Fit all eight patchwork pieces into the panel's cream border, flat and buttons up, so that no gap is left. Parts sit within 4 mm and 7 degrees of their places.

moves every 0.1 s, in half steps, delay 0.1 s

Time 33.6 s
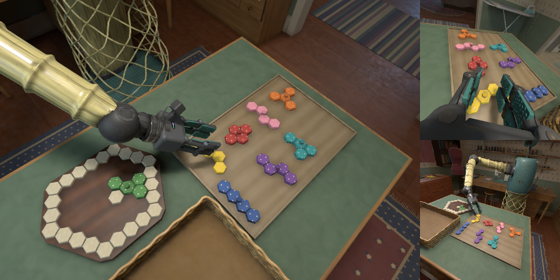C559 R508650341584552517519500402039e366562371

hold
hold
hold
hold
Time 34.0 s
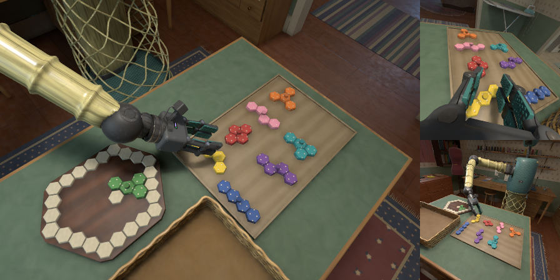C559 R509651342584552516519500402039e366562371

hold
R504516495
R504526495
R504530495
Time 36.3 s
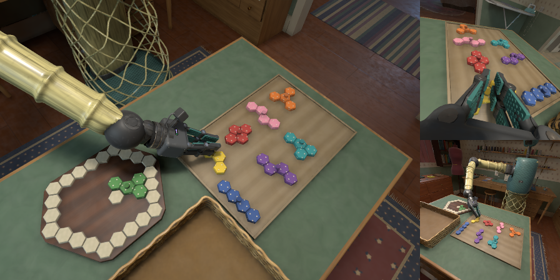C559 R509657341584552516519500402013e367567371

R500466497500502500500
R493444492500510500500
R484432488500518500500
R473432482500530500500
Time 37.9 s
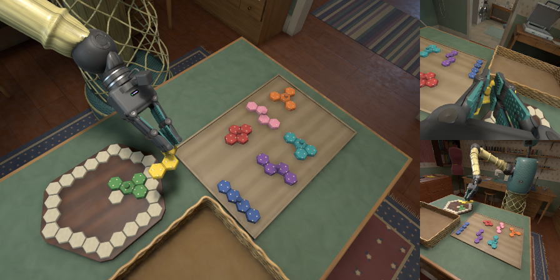C559 R482626323559551437427500432013e352532381

R467494474499544502500
R467498474500544500500e514472511
R468500473500544500500e520474510
R468500470499546502500
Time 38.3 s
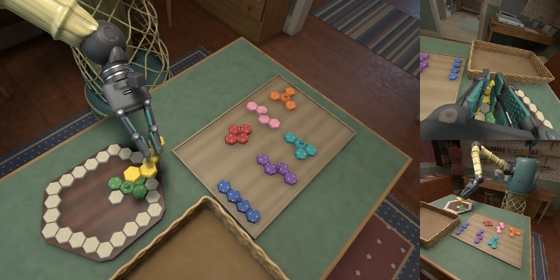C559 R475625319539551424411501454013e356529382

R466500472500544503500
R468502473502544501500
R466504472500544500500
R466506472499544502500
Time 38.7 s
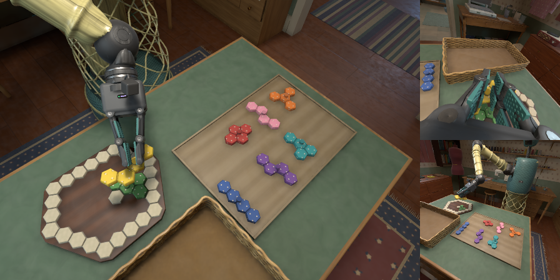C559 R467624313513552415401500485013e364526382

R468506473499544502500
R468508473500546500500
R468510470500544500500
R468512470500544503500
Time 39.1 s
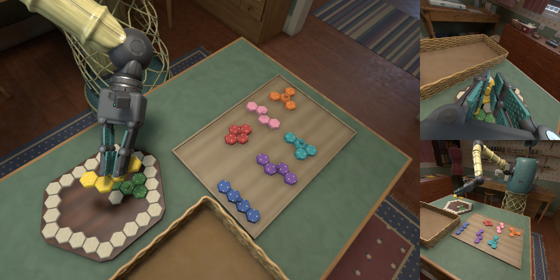C559 R459625308485551416402500517013e373527381

R466512472500544503500
R468514473500544500500
R468516473500544500500
R466520472500544500500
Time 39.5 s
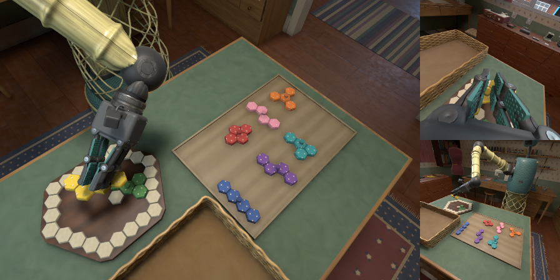C559 R451627302459552425412500548013e382531380

R468520470500544500500
R468524470500542500500
R466528472499542502500
R466534472499542502500
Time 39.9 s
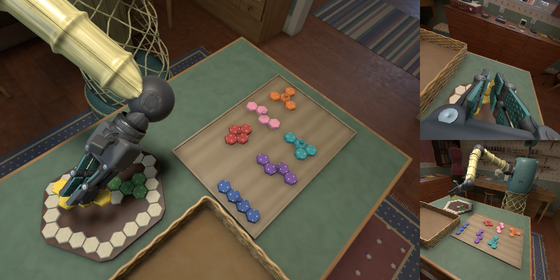C559 R442632295435552444435500576013e392541378

R466540472500542500500
R469546474500538500500
R476550479500530500500
R484548485499520502500
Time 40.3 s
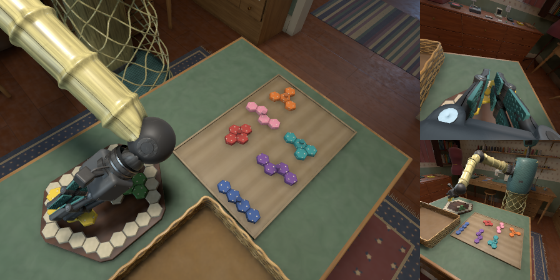C559 R435641290422552465459500591013e400554376

R492544491499512502500
R499532494
R502520497500502500500
hold
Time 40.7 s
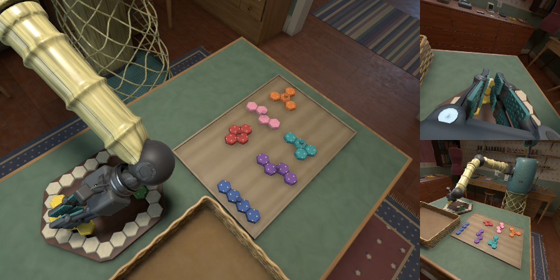C559 R433647289420551469464500593013e402560376

hold
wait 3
R503506500500500500490
R503510502
R505512504501498498500
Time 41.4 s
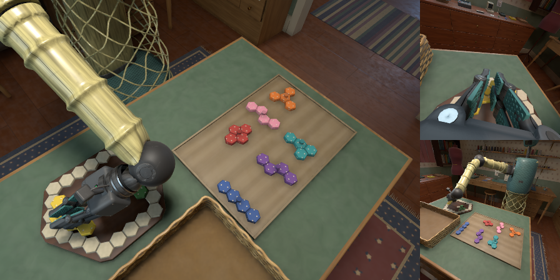C559 R433648290420551469464500593012e403561375

R506512502
R504512501
R503514500
R502514497
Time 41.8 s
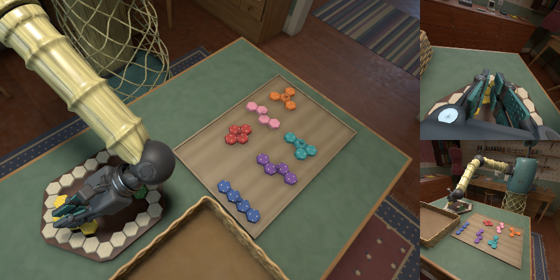C559 R433650290421552469463500593012e402561375

R502514497
R504514498
R504514498
R504514498
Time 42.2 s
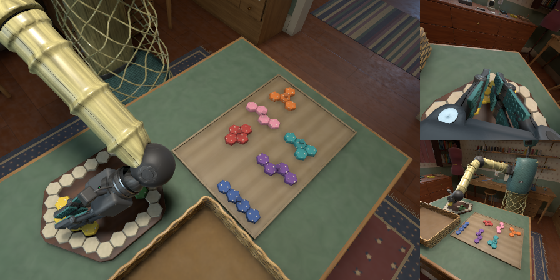C559 R433652290420552469463500593012e403563375

R501514498
R501512498
R501512496
R501510496
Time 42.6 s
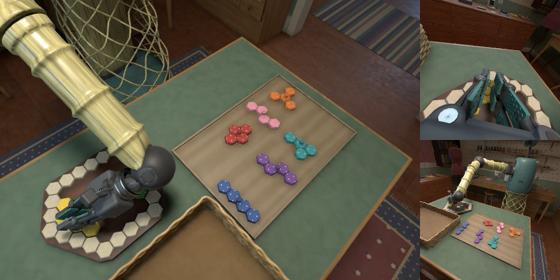C559 R433655290421552469463500593012e403564375

R502510497
hold
hold
R503504500
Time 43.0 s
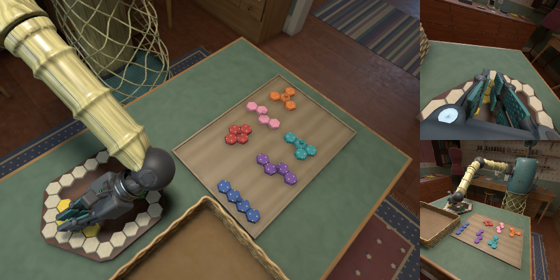C559 R433656290420552469463499593012e404565375

hold
hold
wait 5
R503504500500500500510
R503504500500500500507
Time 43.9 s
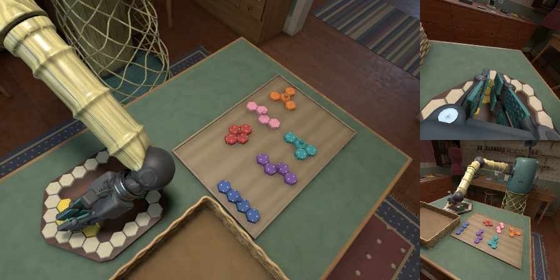C559 R433656290420552469463500593012e404565375

hold
R502502497
R502500497
R504488498
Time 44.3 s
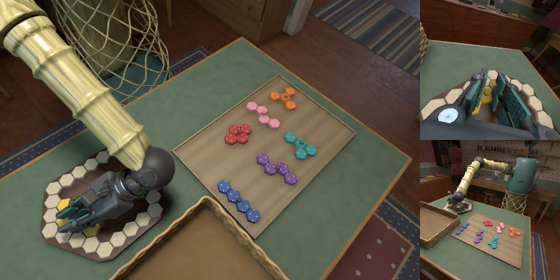C559 R433656290421552469463500593020e404565375

R506476499500500500520
R522468507500490500500
R542466514499480502500
R560468523499470502500
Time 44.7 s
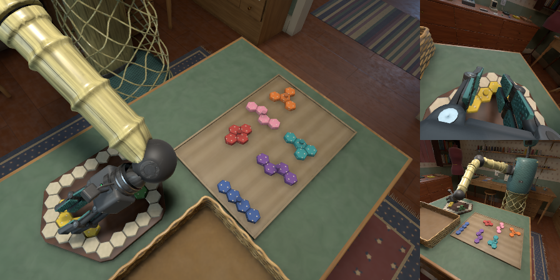C559 R437649292423552463456500590039e403559376

R571476529502466501500
R576484533502462501500
R574488532500462500500
R574490532500462500500
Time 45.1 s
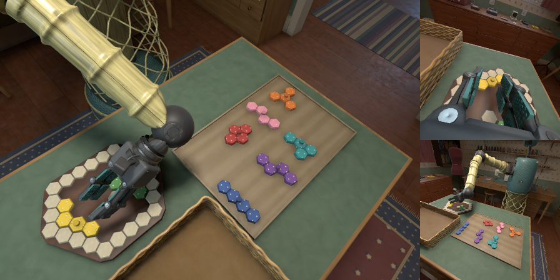C559 R453644299436552443434499575039e404549378

R575492530500462500500
R575494530500462500500
R575498530500462500500
R575498530500462500500
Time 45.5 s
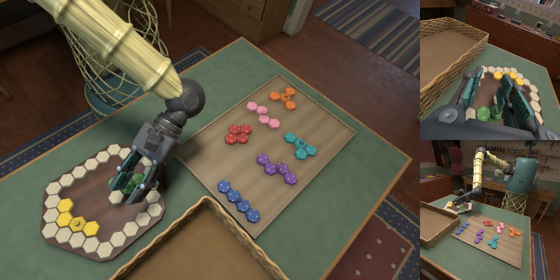C559 R468642305454551427415500553039e406543381

R574498532500462500500
R574498532500462500500
R575498530500462500500
R575500530500460500500
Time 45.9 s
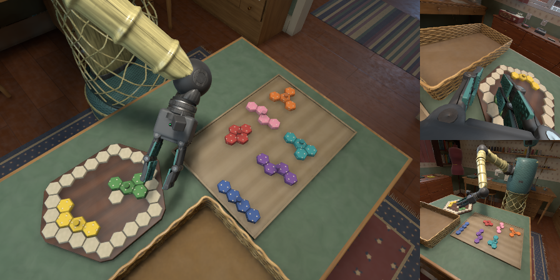C559 R482641312473551418405500531039e407540382

R575502530500460500500
R575502530500462500500
R575502530500462500500
R575502530501460498500
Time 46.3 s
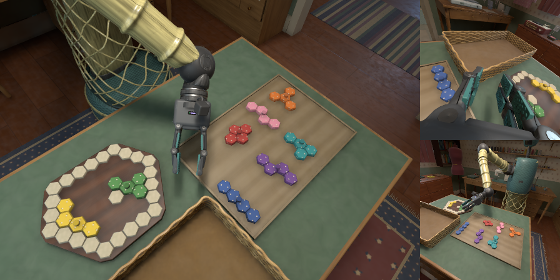C559 R498641319497551414400499503039e409537384

R575504530501460498500
R575504530500462500500
R576504528500462500500
R578504530500460500500
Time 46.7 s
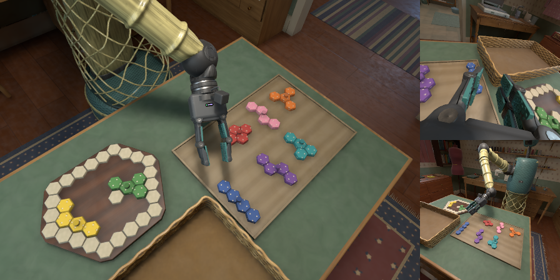C559 R514641325522551417403499474039e410536384

R575506530500460500500
R574508529500460500500
R575508527500460500500e494492501
R578508527501462498500
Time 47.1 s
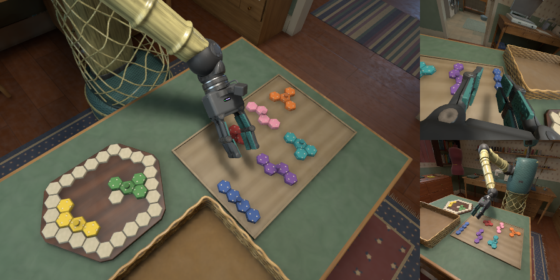C559 R530641332544551427415499448039e412538385

R578508530501462498500
R576510528500460500500
R578512527500460500500
R578514527500460500500
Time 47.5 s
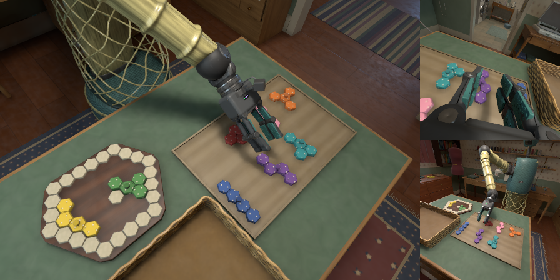C559 R548643340565552445436499424039e417542385

R579514528500460500500
R579516525500462500500
R579518525501462498500
R571522522501464498500
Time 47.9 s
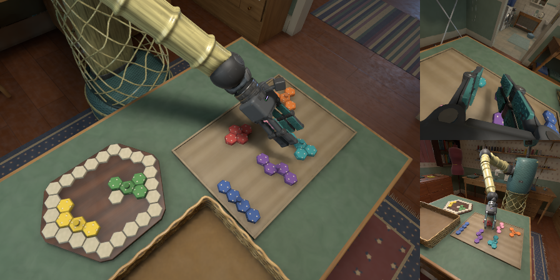C559 R565645346578552465460499409039e423551385

R562524517500470500500
R550524511500478500500
R538524506500484500500
R524520501501492498500
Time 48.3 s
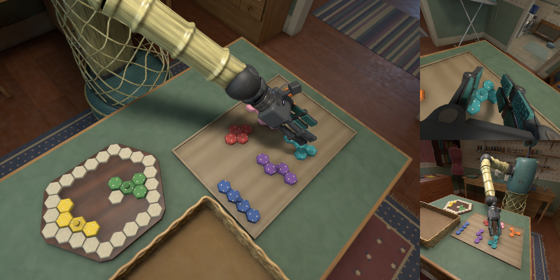C559 R575650350583552480477500403039e429560385

R512516497
hold
R504504498500500500500
R504504498
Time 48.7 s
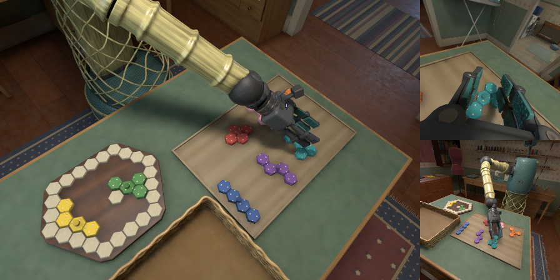C559 R577651350584552481478500403040e429563385

hold
hold
hold
R502516497
R504528498
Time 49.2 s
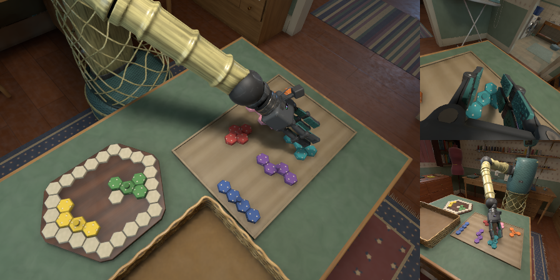C559 R577651350583552481478500403039e429563385

R505536496
R504532498
R503520500
R503512500
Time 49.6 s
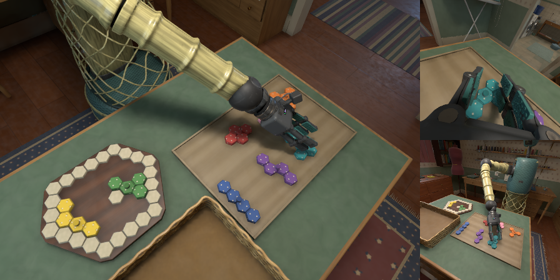C559 R577657350583552481478500403039e430568385

hold
R502508497
R502506497500500500470
hold
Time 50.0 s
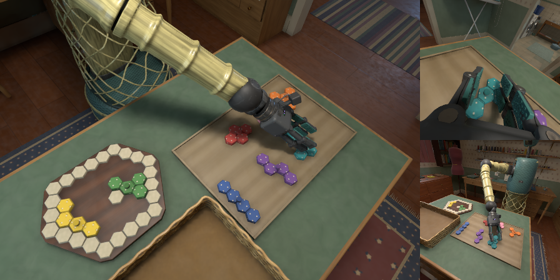C559 R577658350583552481478500403039e430569385

hold
hold
hold
R503504500500500500495
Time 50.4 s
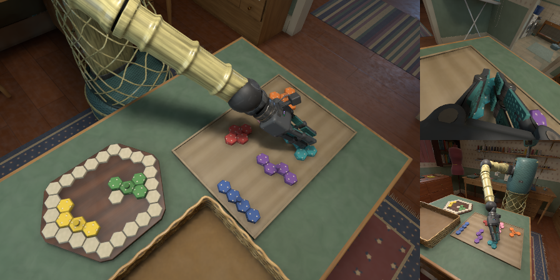C559 R577658350584552481478500403013e430569385

hold
hold
R501490498
R500472497
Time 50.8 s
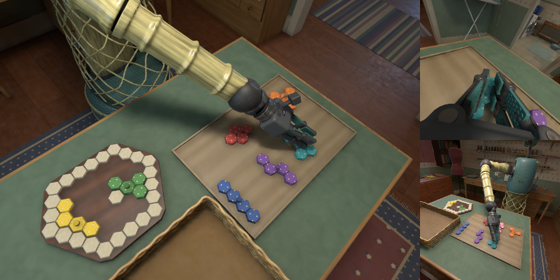C559 R577658350584551481478500403013e429568385

R490452493500504500500
R479442489500510500500
R460434477500518500500
R439434468502526501500e454380507
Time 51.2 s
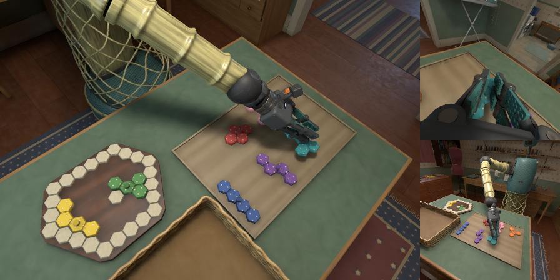C559 R573646348583551476473500404013e425555385

R425444460502532501500
R417454457500536503500
R416466455500536503500
R414472454500538503500
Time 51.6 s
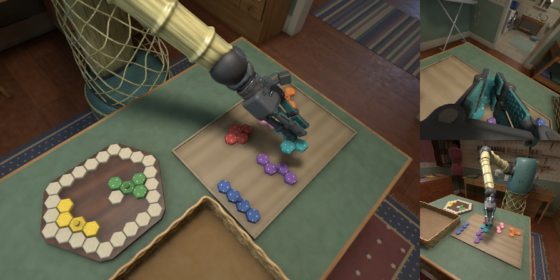C559 R557634340575551458451500413013e417537387

R414480454500538500500e456428514
R414484454500538500500e457436513
R414488454499538502500e457446510
R413490453500540503500e460452510
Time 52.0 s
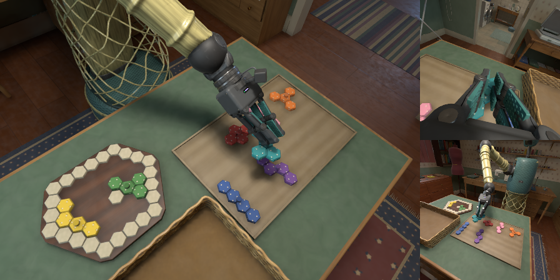C559 R538628331561551440430500429013e410527388

R414496454502540501500e463458509
R414496454500538500500e465462509
R414500454499538502500e465468506
R414502454500540503500e466472504
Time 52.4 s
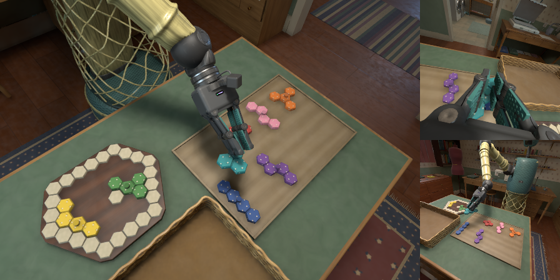C559 R521626323545551427415500448013e406523389

R414506454502540501500e469476504
R414510454500538500500e470480502
R414512454500538500500
R414512454499540502500
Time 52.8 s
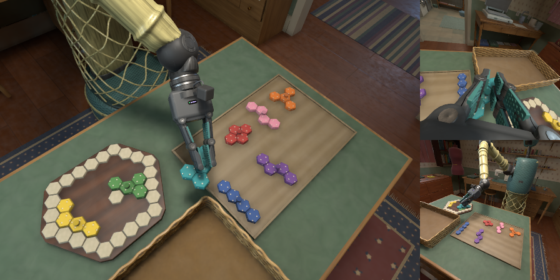C559 R502627313523551418404500473013e402521389

R415516453499540502500
R415520453502538501500
R413526453502538501500
R413532453500538500500
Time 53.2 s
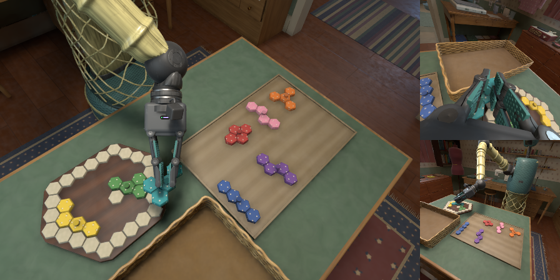C559 R480629303497552415400500504013e399524386

R416542455499538502500
R420548456499536502500e490518490
R435552463500530500500
R451554472500522500500
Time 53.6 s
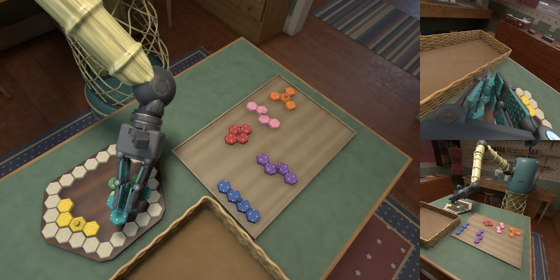C559 R464636294477551418404500527013e399530384

R471550482500514500500
R486540489499508502500
R497528498
R501516498
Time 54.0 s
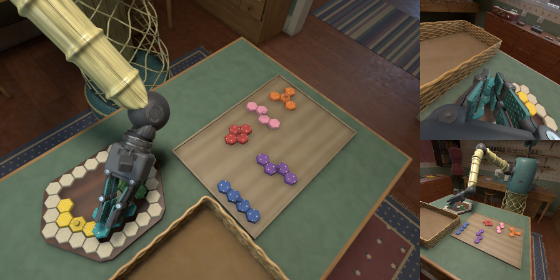C559 R456646290467551421408500538013e401537381

R503510500
hold
hold
hold
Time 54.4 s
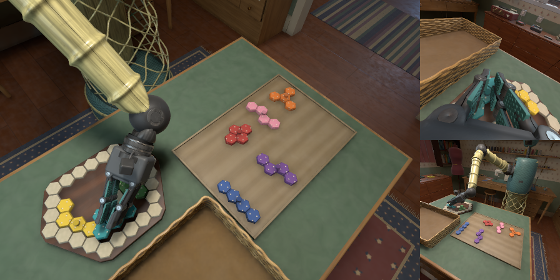C559 R456648290467551421408499539013e401539381

hold
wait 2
R501508498
R500512500503502500500
R500514500
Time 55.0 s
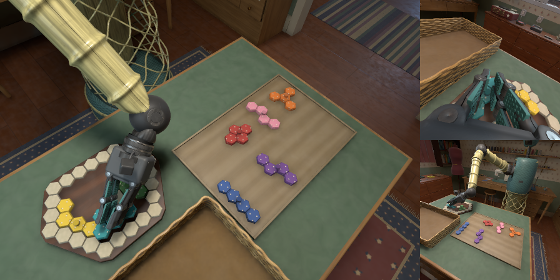C559 R456648290467551421408499539013e402539381

R501514498
R501514498
R503514500
R503514500
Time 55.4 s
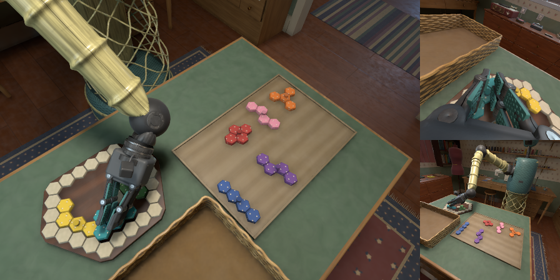C559 R455651290466552422408499539013e402540380

R504516498
R504516498
R503514500
R501512498
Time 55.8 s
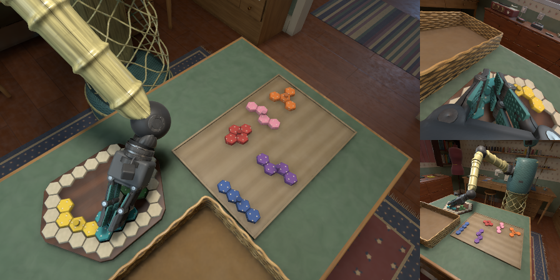C559 R456654291466552422408499539013e403542380

R501510496
R504510495
R502508497
R503506500
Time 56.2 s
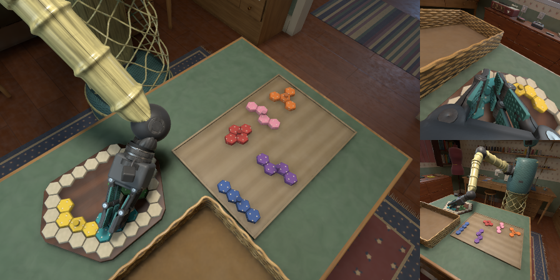C559 R455656290466552422408499540013e403543380

hold
hold
R501504498500500500510
R501504498500500500507
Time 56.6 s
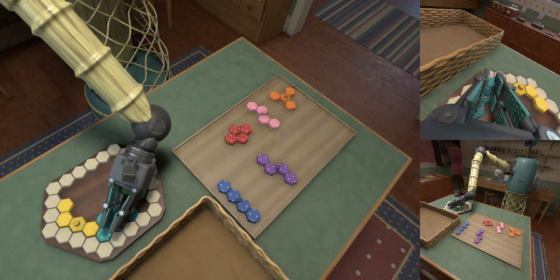C559 R456656290466552422408499539013e403544380

hold
hold
hold
R504492498
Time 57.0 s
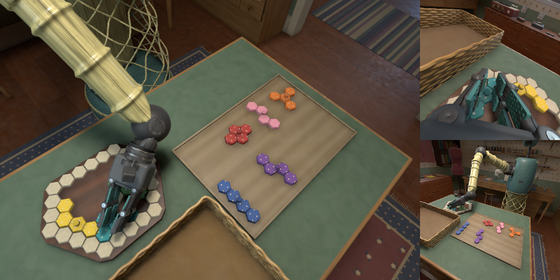C559 R455656290466552422408499539020e403544380

R504476498500500500520
R510456503
R520442507500498500500
R541436516500492500500
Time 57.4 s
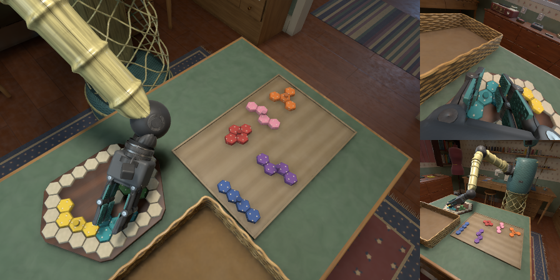C559 R456650290466552422408500539039e402540380

R563434526500488500500
R580440534500484500500
R589454538500482500500e515446527
R596466539499482502500
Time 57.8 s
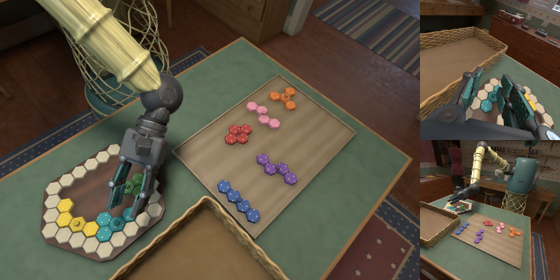C559 R468636296473552419405500531040e403531384

R598474540499482502500
R600484541500480500500
R601488540500478500500
R601492540500478500500
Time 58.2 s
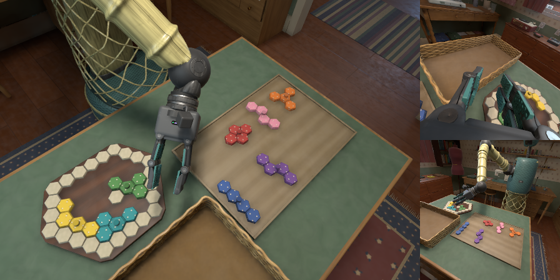C559 R488630305485552416402500518040e412527389

R602498541500480500500
R602504541500480500500
R604508539500478500500
R602512538500478500500
